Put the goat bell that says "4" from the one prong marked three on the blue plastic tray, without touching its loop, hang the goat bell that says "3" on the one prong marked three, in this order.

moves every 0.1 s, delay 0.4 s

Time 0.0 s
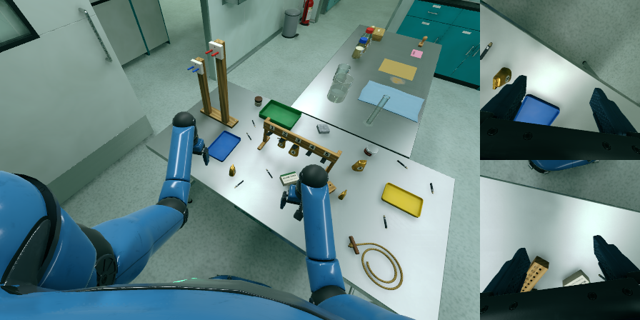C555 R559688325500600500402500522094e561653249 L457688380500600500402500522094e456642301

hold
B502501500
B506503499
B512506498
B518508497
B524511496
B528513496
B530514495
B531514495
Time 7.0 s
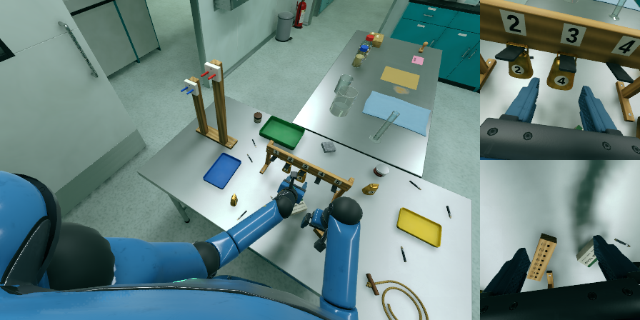C555 R575688305501600508409498541094e560654225 L570701364545554571584500446059e483648276

L507500512
L504500507
hold
hold
hold
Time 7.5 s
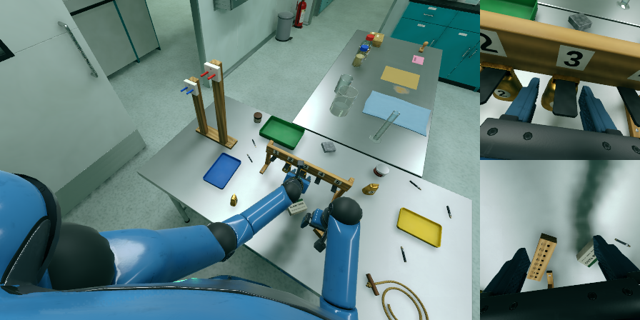C555 R575688305501600508409498541094e560654225 L576703373543560567584500446059e493641285

R500500500500500500470 L500499500500500500476
hold
hold
hold
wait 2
L499499498499500501500
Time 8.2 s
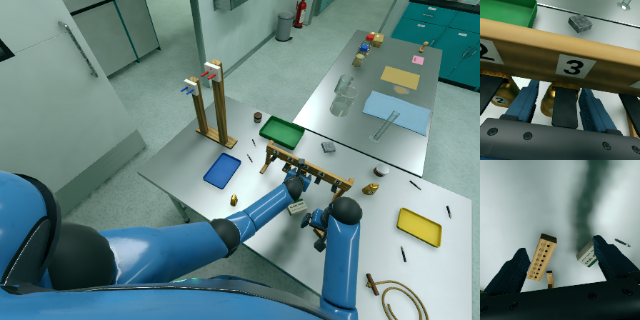C555 R575688305501600508409498541086e560654225 L577703373543560567584500446051e493641286

L496496494498500501500
L494494489497500501500
L491494484497500502500
R499499499 L489492482497500502500
L488493482497500502500
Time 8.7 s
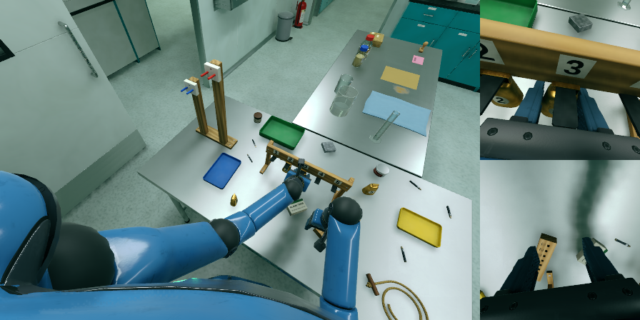C555 R575688305501600508409498541064e560654225 L576702373543561566584500446045e492641285

L488492482
L487491481500500500500
R497501502499502501500 L481492483502499499500
R491503505498506504500 L471493489504496498500
R483507509496510509500 L460496501504492498500
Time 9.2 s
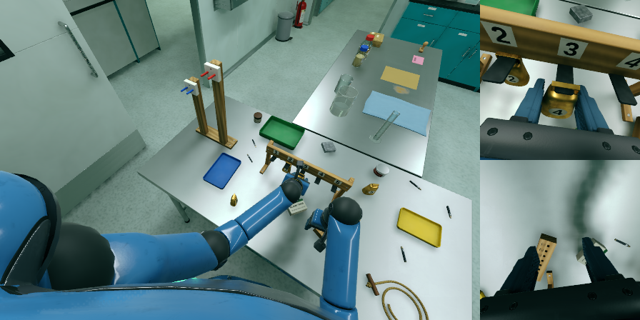C555 R575688304501600508409498541064e560654225 L571699364541566563584499446045e484647277

R474510514494514513500 L451501515503488499500
R468512518492518516500 L446505524503487500500
R466513520492519518500 L445506527503486500500
R465512520492519518500 L445505526502486500500
R465511520492520518500 L445504525502486500500
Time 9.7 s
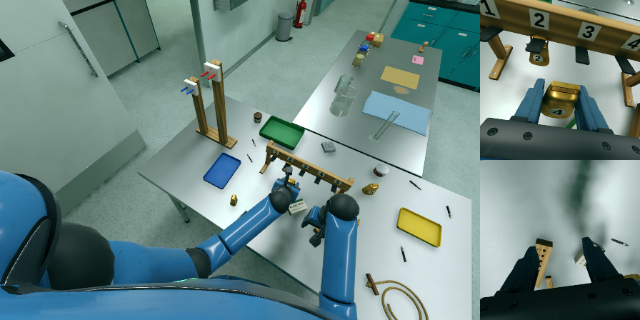C555 R569691308492600504415491552064e561654232 L555695359537562569588500453045e471652268

R465511520493520519500 L444505524503486499500
R465511520493520519500 L444504524503486499500
R466511521492520518500 L444505524503486500500
R466511522492520518500 L445505524503486500500
R466511523493520518500 L445506524502486500500
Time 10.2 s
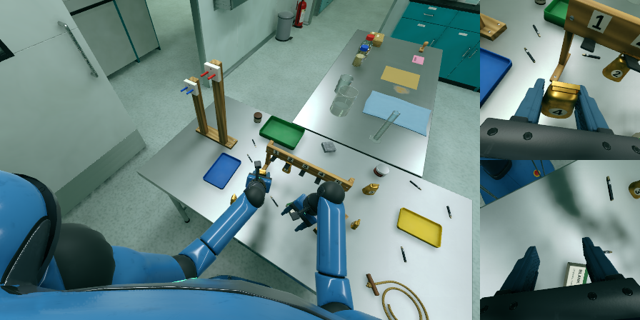C555 R550697318460592497445479581064e563654242 L524698373518559579597500477045e464654264

R467511522493520518500 L447506524502486500500
R468510523493520518500 L457511521502488500500
R468510523493520518500 L474520517502493500500
R470509522493520517500 L488524513
R473509520494518515500 L496522509
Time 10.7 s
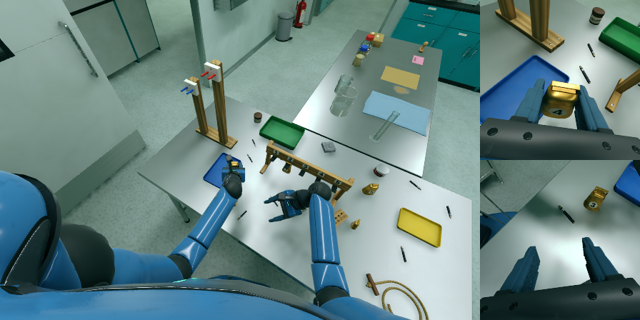C555 R531704330432573505487481597064e563653249 L493702386497555583600500503045e462653267

R480507515496513512500 L499515505
R488504509497508508500 L501506502
R495502504499505504500
hold
L500499499
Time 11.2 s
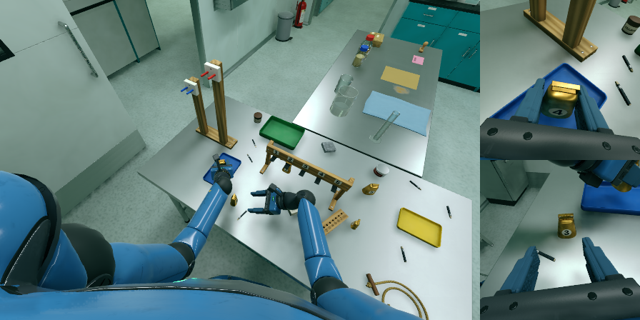C555 R514709342417551523524497597064e562652254 L483712394490553584599499512045e463652275

R500499500
hold
hold
R490506503499499498500 L500506500
R480511507499499496500 L500511500500500499500
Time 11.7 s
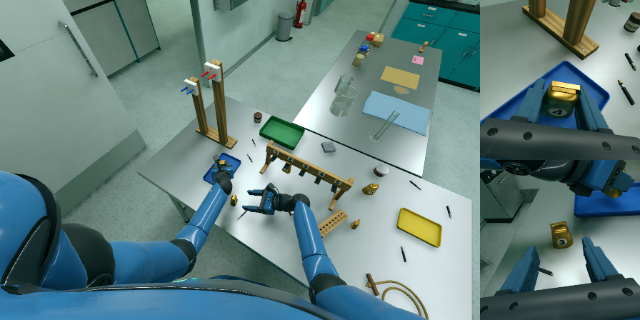C555 R512710344416547527530500595064e561651254 L483713394490553584599499512045e464652275

R476514509499499495500 L500511500
R476515508498499495500 L499510500500500499500
R479513507 L500508500
R482512505 L500505500
R484511504 L500502499
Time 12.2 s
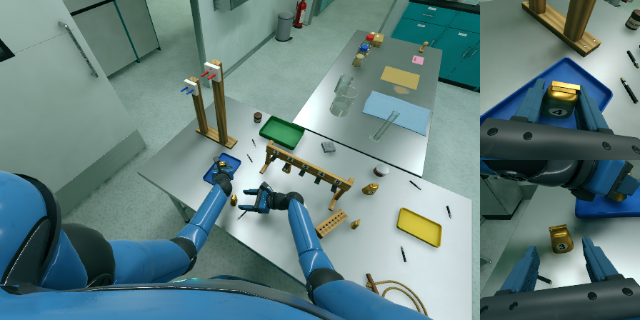C555 R505714346418551525529500596064e559650260 L483717394490553584599499512045e464651277

R487510504
R493505503
R498501501
hold
R500500499
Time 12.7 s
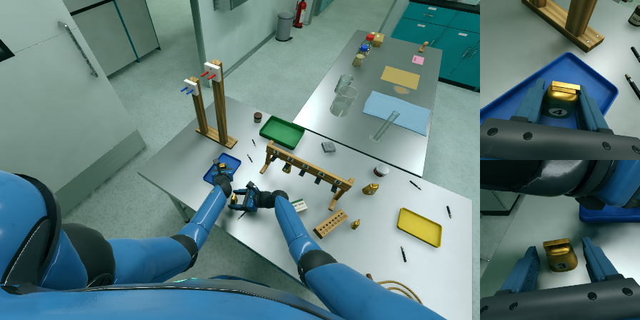C555 R495721349419553524528500596064e554646270 L483719394491553584599498512045e464651278

R500500499500500500466 L501500500501500500517
hold
hold
hold
hold
hold
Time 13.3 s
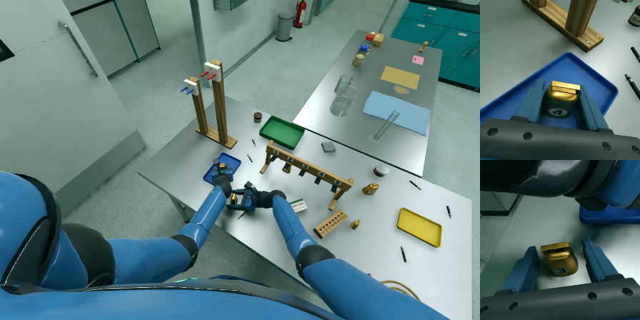C555 R494722350419553524529500596064e554645270 L483719394491553584599498512045e465651278

L500498498
L500492492
L501485486
L501480482
R500498500 L502477480
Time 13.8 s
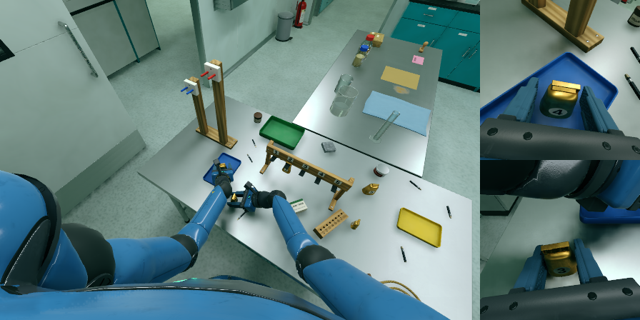C555 R495722349419553524529500596041e554645270 L483719394491553584599498512062e464651278

R500489500 L503472478
R500478500 L501468477500499500500
R502469499 L491466478500497500500
R504466499501501501500 L479468481500495500500
R506471501502505504500 L464480492500491500500
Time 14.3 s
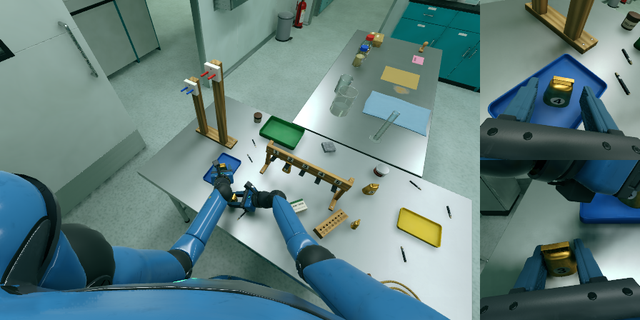C555 R495721350419553524529500596041e555646269 L484710385491553584599498512062e460654264

R509480502504510508500 L456493502500489500500
R511486504507513510500 L463499506500491500500
R512489505509516511500 L475501504500494501500
R515491505510518510500 L488500502
R518492504510519508500 L496499500501498500500
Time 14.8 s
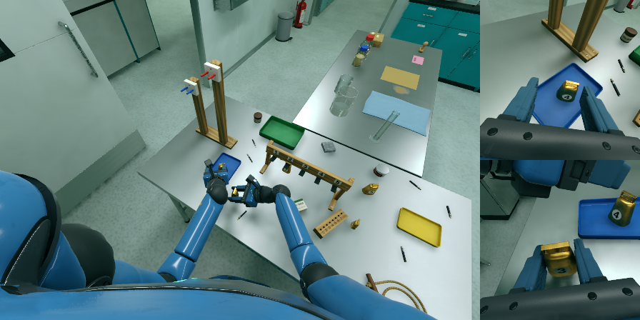C555 R497705350419550530534499594041e557651257 L473695377483553583598497522062e456654254

R521493503509520505500
R524493503507521504500 L500499500500500500500
R526494503505521502500
R527494503504522501500
R528495502502522501500
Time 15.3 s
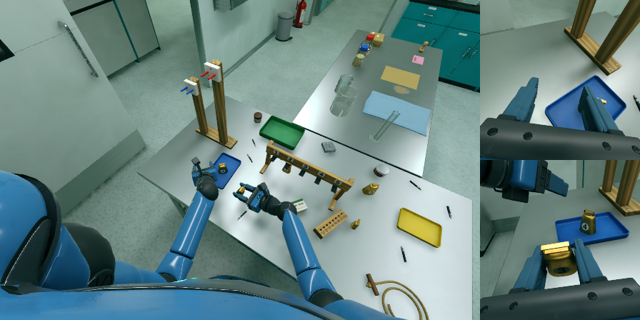C555 R505700352427529562563493578041e560654241 L464695378476553581595497530062e456654254

R529495502499522500500
R529494502498522500500
R529495501498522501500
R530495500498522502500
R530493500499523502500
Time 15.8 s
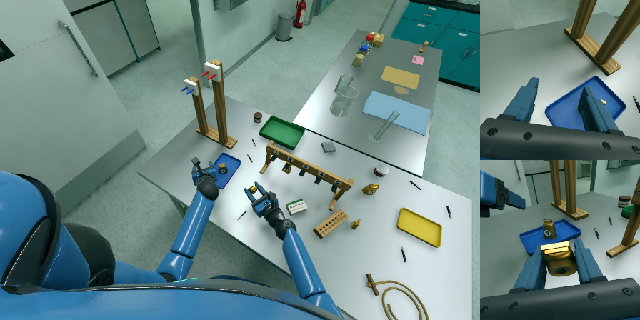C555 R520697354457522588589490546041e562654229 L464695378476553581596498529062e456654254

R530494500498523501500
R529495500496522501500
R529496499494521501500
R528496498492521501500
R526497498489519503500
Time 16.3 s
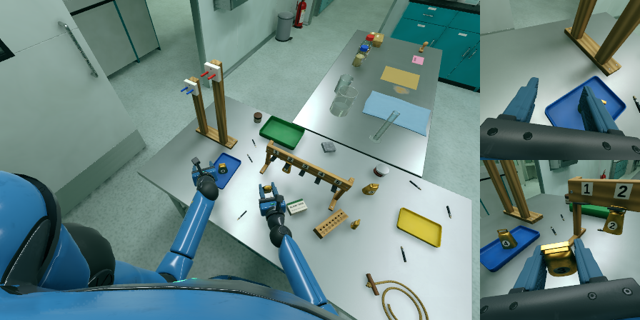C555 R537694354497525597600494505041e563654226 L464695378476553581596498529062e456654254

R524498498488518505500
R522499498487516507500
R520500497486515509500
R518501499485513511500
R515502501486511511500
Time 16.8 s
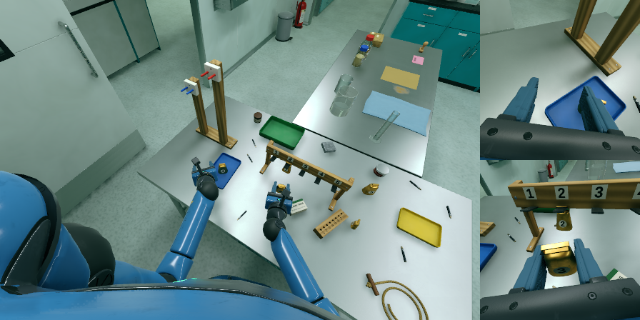C555 R552693353531540586595495468041e562654230 L464695378476553581596498529062e456654254

R516504508491507508500
R517506515496502504500
R515506517498500501500
R510505515499500500500
R505503508
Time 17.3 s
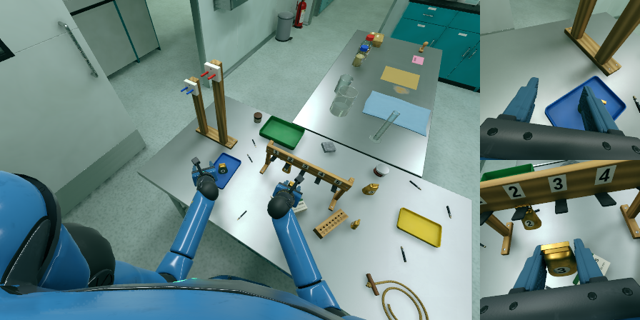C555 R562694353540566563585500447041e559654240 L464695378476553581596498529062e456654254

R501500502500500500500
R500499500 L500500499
hold
R501500500
R503501502499500501500
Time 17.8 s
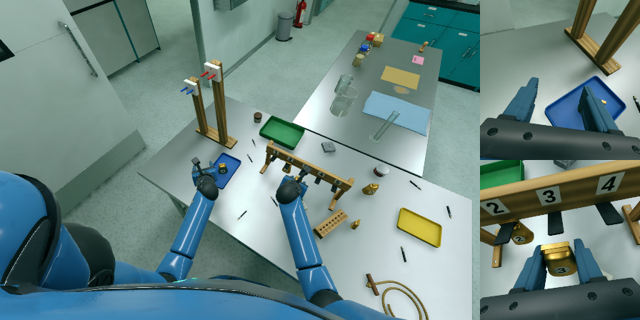C555 R568697360539569560584500446041e559653245 L464695378476553581596498529062e456654254

R505503505
R505504507
R504503507500499501500
R504502507
R505502507500500500500
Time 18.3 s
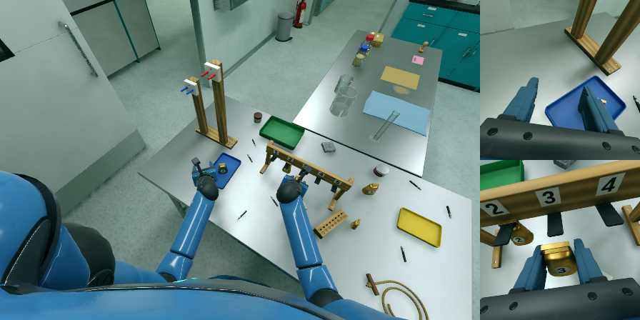C555 R569697361538570560584500446041e559653247 L464695378476553581596498529062e456654254

R506503508501500499500
R506503509503500498500
R507503511505500497500
R507503511505500497500
R507503510505500497500
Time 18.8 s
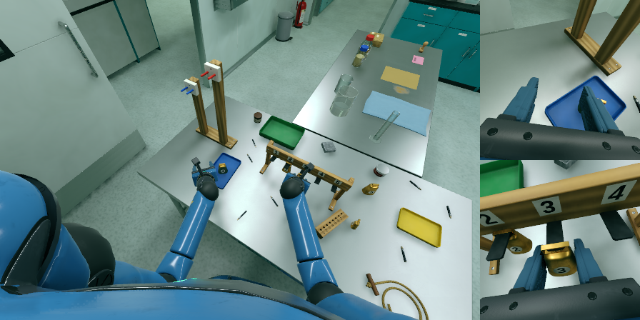C555 R572699365538571560584501446041e559652251 L464695378476553581596498529062e456654254

R506503509504500497500
R504502507503500498500
R503502504502500499500
R501501501501500499500
R500500500
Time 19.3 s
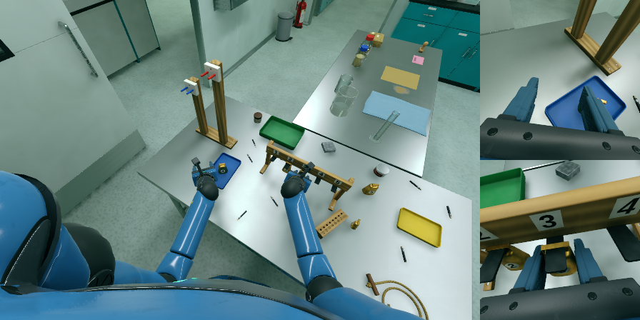C555 R576701371541563566584501446041e559652254 L464695378476553581596498529062e456654254

hold
hold
R500500500500500500514
hold
hold
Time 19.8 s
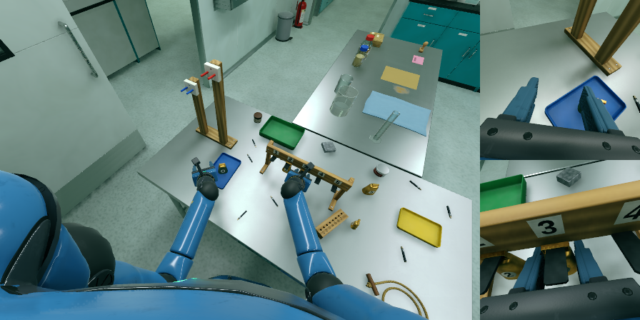C555 R576702372543561567584500446041e559651255 L464695378476553581596498529062e456654254

hold
R499499498
R495499491
R490500483
R486499478501500499500
R484496476503500498500
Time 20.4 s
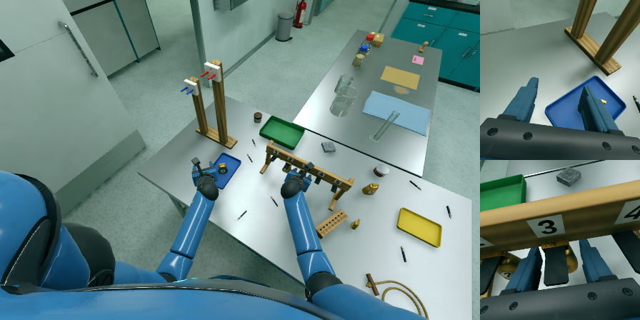C555 R576702372543561567584500446055e559651255 L464695378476553581596498529062e456654254

R483492473507500496500
R481489471510501494500
R484490475509501494500
R489493482507500496500
R494497491504500498500
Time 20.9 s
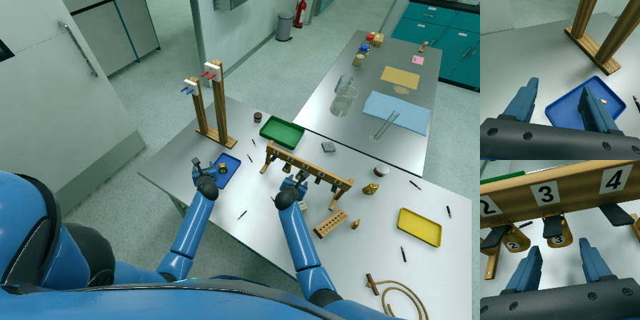C555 R569700360544556570584500446055e559654242 L464695378476553581596498529062e456654254

hold
hold
hold
hold
R500499500
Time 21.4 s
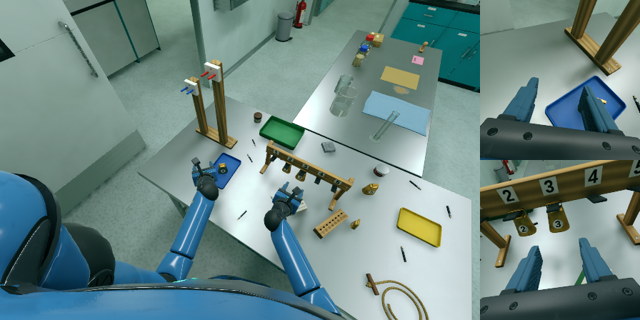C555 R563697352548545575584501446055e561654234 L464695378476553581596498529062e456654254

hold
hold
hold
hold
hold
hold
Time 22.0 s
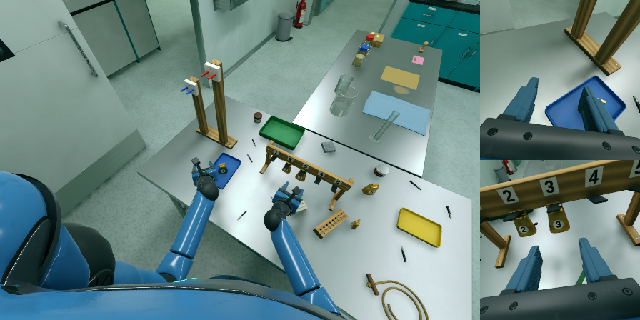C555 R563697352548545575584501446055e561654234 L464695378476553581596498529062e456654254

hold
hold
hold
hold
hold
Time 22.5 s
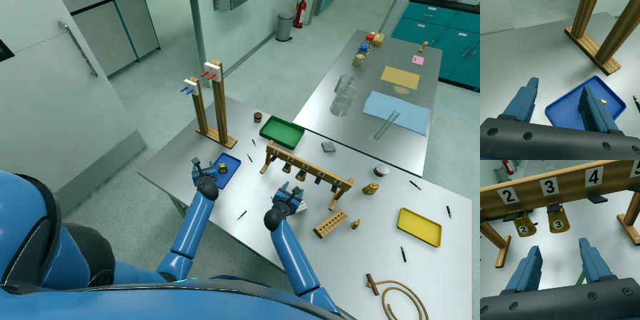C555 R563697352548545575584501446055e561654234 L464695378476553581596498529062e456654254

hold
hold
hold
hold
hold
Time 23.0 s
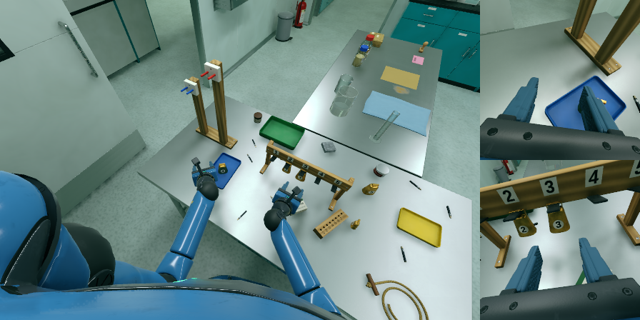C555 R563697352548545575584501446055e561654234 L464695378476553581596498529062e456654254

done
